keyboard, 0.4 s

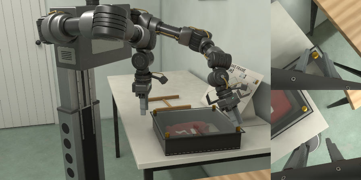R 22 427 1111, 0 100 0, -20 0 -98, 49. L 423 517 1153, 37 87 -31, -65 0 -76, 32. Base. Camera 639, -1 29 96, 100 4 0

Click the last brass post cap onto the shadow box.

L> a12 r32 w18 i1 q2 j1 z4
